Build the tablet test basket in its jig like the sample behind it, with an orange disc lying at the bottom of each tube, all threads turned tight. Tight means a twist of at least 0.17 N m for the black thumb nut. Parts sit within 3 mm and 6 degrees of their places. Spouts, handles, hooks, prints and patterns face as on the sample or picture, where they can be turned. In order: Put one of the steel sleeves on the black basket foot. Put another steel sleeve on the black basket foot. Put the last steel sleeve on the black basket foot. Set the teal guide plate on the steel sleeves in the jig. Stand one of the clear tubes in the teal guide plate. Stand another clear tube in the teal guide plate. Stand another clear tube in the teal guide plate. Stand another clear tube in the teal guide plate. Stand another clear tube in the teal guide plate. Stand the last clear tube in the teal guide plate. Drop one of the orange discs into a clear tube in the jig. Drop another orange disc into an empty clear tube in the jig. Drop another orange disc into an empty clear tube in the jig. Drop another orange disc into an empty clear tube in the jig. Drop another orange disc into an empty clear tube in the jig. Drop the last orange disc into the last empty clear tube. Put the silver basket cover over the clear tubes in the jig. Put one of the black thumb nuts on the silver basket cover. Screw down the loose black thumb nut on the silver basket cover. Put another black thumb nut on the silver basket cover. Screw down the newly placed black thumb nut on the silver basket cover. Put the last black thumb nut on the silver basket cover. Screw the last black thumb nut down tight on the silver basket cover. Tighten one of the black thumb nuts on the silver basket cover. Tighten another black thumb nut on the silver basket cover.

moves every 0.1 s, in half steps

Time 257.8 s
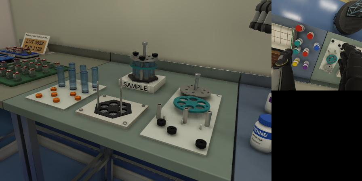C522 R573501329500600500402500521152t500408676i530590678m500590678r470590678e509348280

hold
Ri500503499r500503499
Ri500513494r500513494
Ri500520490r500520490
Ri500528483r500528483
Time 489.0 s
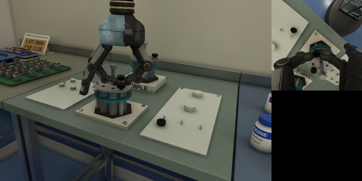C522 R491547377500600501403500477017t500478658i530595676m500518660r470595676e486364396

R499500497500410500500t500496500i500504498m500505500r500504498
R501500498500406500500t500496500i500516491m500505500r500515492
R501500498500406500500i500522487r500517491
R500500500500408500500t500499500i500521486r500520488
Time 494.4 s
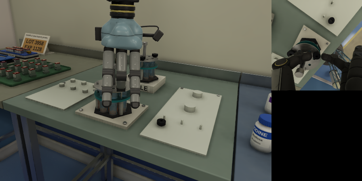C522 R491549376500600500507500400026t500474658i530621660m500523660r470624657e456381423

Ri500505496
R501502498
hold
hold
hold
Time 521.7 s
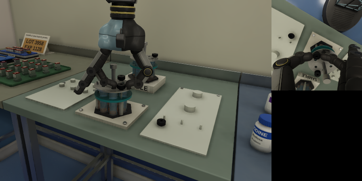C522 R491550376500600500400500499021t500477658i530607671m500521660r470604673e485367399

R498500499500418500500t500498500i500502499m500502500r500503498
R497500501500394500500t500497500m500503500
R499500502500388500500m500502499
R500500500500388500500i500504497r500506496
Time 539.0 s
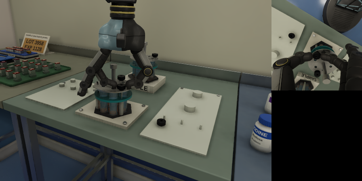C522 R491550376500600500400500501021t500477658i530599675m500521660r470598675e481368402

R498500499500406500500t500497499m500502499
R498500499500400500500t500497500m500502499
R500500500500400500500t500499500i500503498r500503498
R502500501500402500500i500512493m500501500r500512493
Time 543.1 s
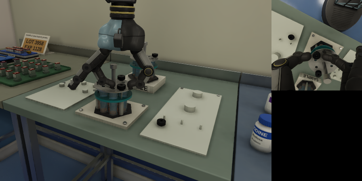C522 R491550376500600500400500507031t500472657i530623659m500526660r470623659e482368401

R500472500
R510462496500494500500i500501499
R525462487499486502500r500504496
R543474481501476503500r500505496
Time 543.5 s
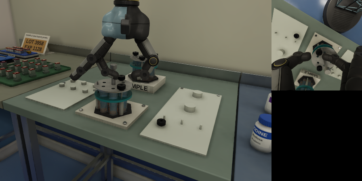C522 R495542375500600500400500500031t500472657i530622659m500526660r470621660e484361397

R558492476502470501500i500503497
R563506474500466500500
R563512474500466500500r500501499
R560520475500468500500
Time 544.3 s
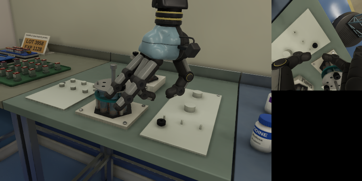C522 R518553365500600500409499458031t500472657i530622659m500526660r470625657e502368375

R515556495501492498500e506558507
R509554499e502556510
R506546500e500550511
R500532500e498536510
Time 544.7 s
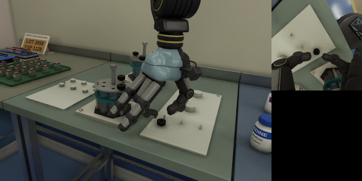C522 R519563365500600500410500456031t500472657i530622659m500526660r470625657e504380375

Re496516509
hold
hold
hold
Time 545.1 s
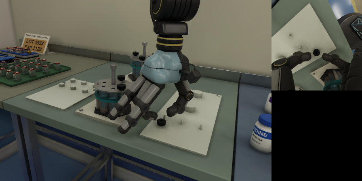C522 R519565365500600500410500456031t500472657i530622659m500526660r470625657e504381376

hold
R500508500
R499514502
R499518502
R499516502
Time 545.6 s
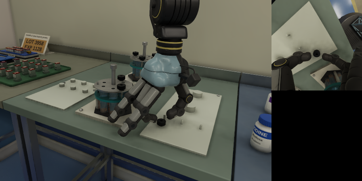C522 R519567365500600500410500456031t500472657i530622659m500526660r470625657e504384377

R498510499
hold
R500500500
hold
Rt500502500i500503497m500499500
Rt500505500m500495500
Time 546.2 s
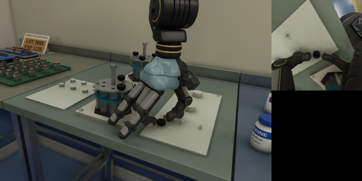C522 R519569365500600500410500456030t500472657i530622659m500526660r470625657e503385377

hold
Ri500503497m500495500
Rt500503500m500495500
Rm500495500
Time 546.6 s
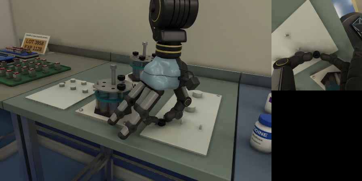C522 R519569365500600500410500456020t500476658i530621660m500520660r470625657e503385377

Rt500503500m500495500
Rt500499500m500499500
Rt500501499i500503498m500497498r500498502
Rt500502498i500500499m500496497r500495504
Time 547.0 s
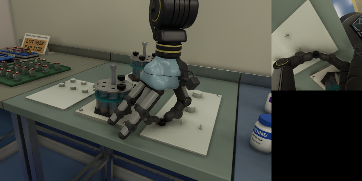C522 R519569365500600500410500456017t500477658i530622660m500517660r470624657e503385377

R500496500t500504499i500498502m500495498r500494505
R500478500t500503499i500494505r500494505e501482498
R497456501500498500500t500503499i500492506r500493505e498460499
R489430506500490500500t500504498i500496503m500494498r500492506e486434514
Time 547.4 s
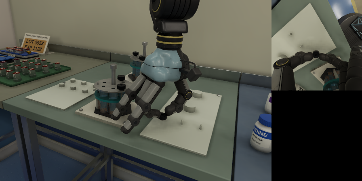C522 R519562365500600500411500455016t500478658i530613667m500517660r470616664e503380377

R476416510500480500500t500505498i500499500m500493497r500493505e470420531
R466418514500472500500i500502498r500492505e457424545
R456434516499466502500t500506497i500501499m500492496r500493505e448440556
R455452518499462502500t500507497i500501499m500491496r500492505e447460558
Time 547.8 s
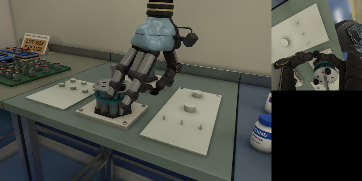C522 R511546369500600500423501436015t500478658i530608670m500517660r470607670e494366387

R455464518499460502500i500502499m500490496r500493504
R456470516500462500500
R455472518500462500500i500502498m500490495r500496502
R455474520500462500500i500501499r500495502
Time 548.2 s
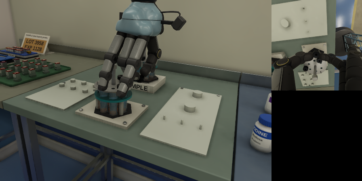C522 R503540372500600501442501419015t500478658i530608671m500517661r470601674e482361400

R456474518500462500500
R458476517500462500500i500503498r500496502
R457476519499462502500
R455474518499462502500
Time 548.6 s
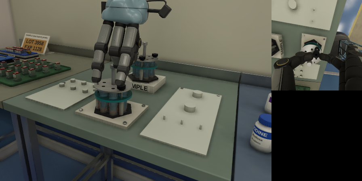C522 R493534377500600500471500404015t500478658i530604673m500517661r470596676e469358410

R455474518500462500500
R456476516500462500500
R457478519500462500500
R460486518500462500500
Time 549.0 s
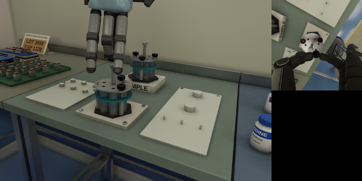C522 R483529380500600501499501400015t500478658i530605672m500517661r470596676e455356419

R458494517500464500500
R458512517500464500500
R463530515500468500500
R474550511500478500500
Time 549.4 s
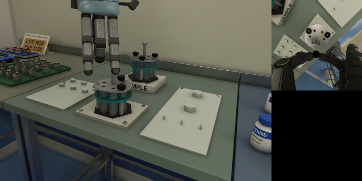C522 R475533384500600500524500403015t500478658i530605672m500517661r470596676e442361427

R486560507500488500500
R495558502500494500500
R498546499
R500526500
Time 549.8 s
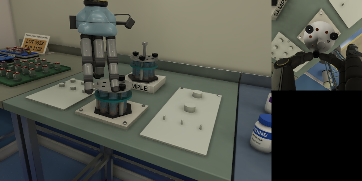C522 R474544384500600500528500404015t500478658i530605672m500517661r470596676e439374430

hold
R500500500
hold
R500500500
R500504500
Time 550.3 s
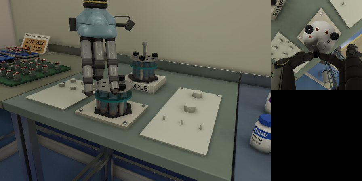C522 R474545384500600500528500404015t500478658i530605672m500517661r470596676e439375430

R501508498
R501512498
R500512500500508500500
R500508500500546500500
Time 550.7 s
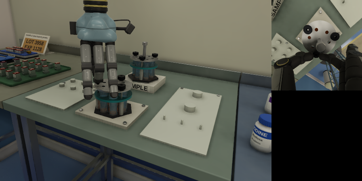C522 R474547384500600500522500402015t500478658i530605672m500517660r470596676e440377430

R500502500500588500500
R500502500500608500500
R500502500500612500500
R502502501500612500500
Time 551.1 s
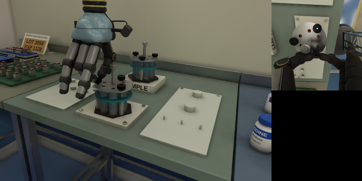C522 R473547384501600500446501416015t500478658i530605672m500517660r470596676e457369421

R502502501499606502500
R502502501499568502500
hold
hold
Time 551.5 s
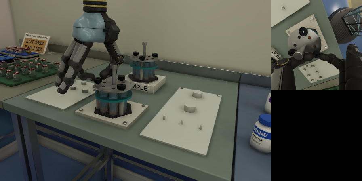C522 R473547385500600500417500444015t500478658i530605672m500517660r470596676e468366413

R503502499502498501500t500505498i500502498m500491496r500499500
R503502499502496501500t500502499i500501499m500497499
R503502499500494500500t500499500i500501500m500501500r500501500
R503502499500486500500r500501500
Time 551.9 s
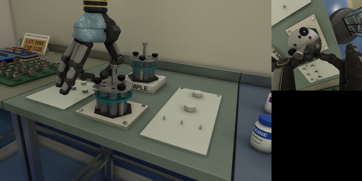C522 R474547385500600500419500441016t500478658i530603674m500518660r470596676e468366413

R501500498500452500500t500498500m500501500
R501500498500416500500t500498500m500501500
R498500499500400500500t500496500m500504500r500502499e418530557
R497500501500396500500t500496500i500511493m500505500r500515492e409538557
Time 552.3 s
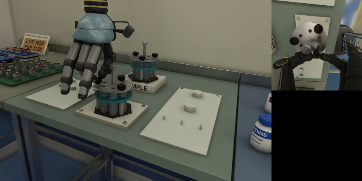C522 R474547384499600500468500405021t500476658i530605672m500520660r470597676e458370421

R500500500501396498500t500498500i500513491r500520488
R501500498501396498500t500499500i500514489r500520487
R500500500500396500500i500509492r500514489e398552546
R500500500500398500500i500509493r500509492
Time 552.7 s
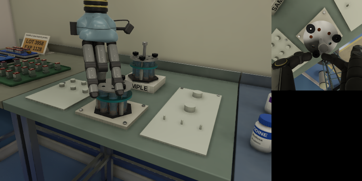C522 R474547384499600500545500411026t500474658i530617664m500523660r470619662e436380432

R503500499501398498500i500509492r500505496
R501502498501402498500
R500508500500424500500
R500516500500452500500r500505496
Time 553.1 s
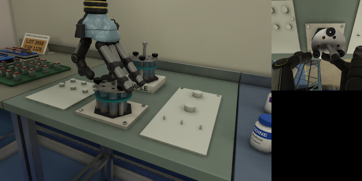C522 R474548384500600500589500455026t500474658i530622660m500523660r470622660e418393437

R503514499500478500500
Ri500504496r500502498
hold
hold
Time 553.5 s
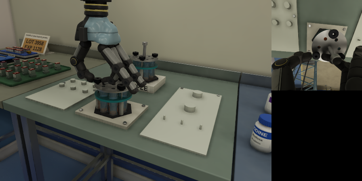C522 R474550384500600500592500460026t500474658i530622660m500523660r470624657e416396437

R500500500500504500500t500502500i500503497m500498500
Rt500505500m500495500
R499500502500506500500t500505500m500495500
R500500500500514500500t500499500m500495500
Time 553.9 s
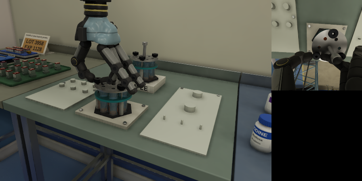C522 R474550384500600500590500456020t500477658i530621660m500520661r470624657e416395437

R500500500500548500500t500499499m500499499
R500500500500584500500t500503498i500502498m500494497r500497502e568448487
R500500500500604500500t500507497i500498501m500489494r500493506
R499500502500610500500t500509496i500494504m500487493r500493506
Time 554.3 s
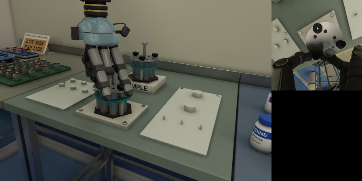C522 R474550384500600500547500412018t500476657i530617664m500518659r470620661e430386434

R499498502500612500500i500493505m500488494r500492506
R499498502500612500500t500508496i500496503m500487494r500492506
R500498500500610500500i500499501r500492506
R500498500500610500500i500501500r500492505
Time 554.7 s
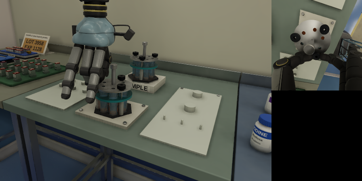C522 R473550385500600500466500406018t500477657i530608670m500518659r470611668e452374425

R500498500500612500500r500492505e599462435
R500498500500606500500r500492505
R500498500499568502500i500497502r500492505
R500498500499526502500
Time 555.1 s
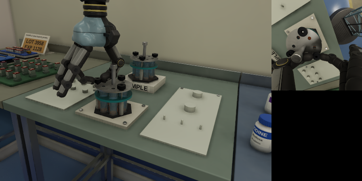C522 R473550385500600500417500444018t500477657i530607671m500518660r470601674e468369414

hold
hold
hold
hold
R502498501
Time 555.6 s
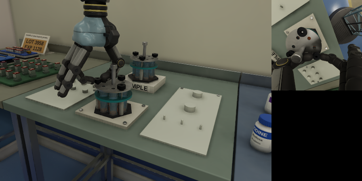C522 R473550385500600499417500444018t500477657i530605672m500518660r470599675e469368413

hold
hold
hold
R500498500502498501500t500504498m500493497
R500498500502496501500t500501500m500499500
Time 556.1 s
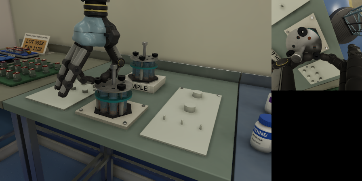C522 R474550385500600500418500443018t500477657i530605672m500519660r470599675e469368413

R501498498500494500500t500499500m500500499
R501498498500488500500m500500499
R500500500500452500500t500499499m500500499
R501500498500410500500t500499500
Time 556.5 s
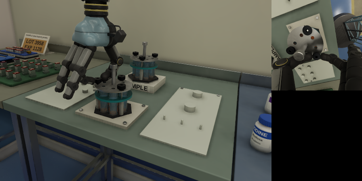C522 R474550385499600500435500424022t500476657i530605672m500521660r470599675e466369415

R500500500501390498500t500497500m500502500
R497500501501388498500t500497500e398540563
R498500499500390500500
R501500498500390500500t500499500i500501499r500502499
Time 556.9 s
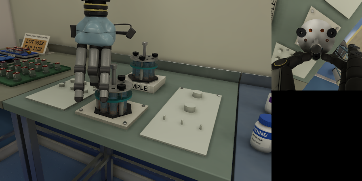C522 R474550384500600500513500401026t500473657i530605672m500522660r470599675e446377428

R501500498500390500500t500501500i500509494m500501500r500512493
R500500500501390498500i500511492r500514491
R500500500501392498500i500511492r500513491
R501500498500398500500r500512491e397570522
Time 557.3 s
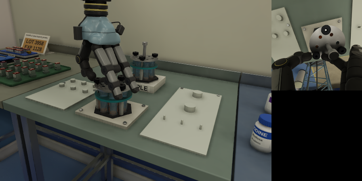C522 R474549384500600500582500442026t500474657i530614666m500523660r470613666e423390436

R501500498500434500500i500506495r500512491
R500502500r500509492
R503502499501498498500i500505496r500505495
Ri500505496
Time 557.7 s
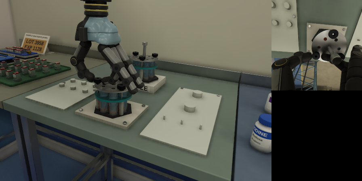C522 R474550384500600500592500460026t500474657i530617664m500523660r470623658e414397437

Ri500505496
R497498501i500505496
Ri500505495r500501500
R500500500
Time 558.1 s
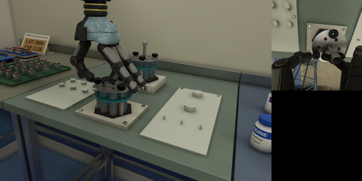C522 R474549384500600500591500460026t500474657i530621660m500523660r470625656e414396437

Ri500504496
Ri500503497
Ri500503497
hold
Ri500503497
Rt500503501i500506495m500497500
R498500499500502500500t500505501m500495500
